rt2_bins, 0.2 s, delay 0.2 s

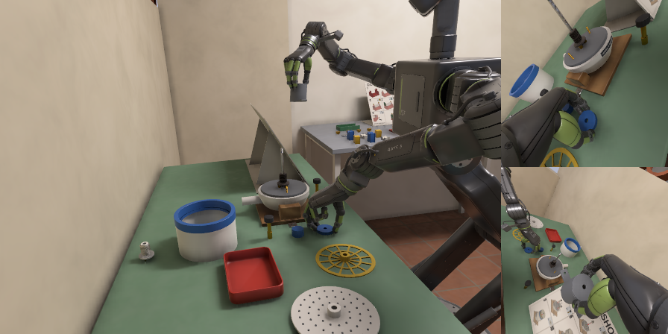R 412 -150 356, 11 15 -98, 63 76 19, 49, tips 15 15 124, 23 78 125, 7 79 125, -10 42 56, -22 42 51. L 391 218 15, 0 0 -100, -90 44 0, 36, tips 14 -22 124, 24 -72 125, 6 -72 125, -10 -43 56, -22 -41 51. Base. Camera 535 1030 457, 5 -95 -31, -100 -3 -7

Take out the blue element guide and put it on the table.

0 128 128 128 128 128 128 165 128 128 128 128 128 128 128 128 128 128 128 128 128 128 128 129 127 147 128 128 128 126 128 133 128 128 123 128 128 123 128 128 128 129 128 128 128 128 128 128
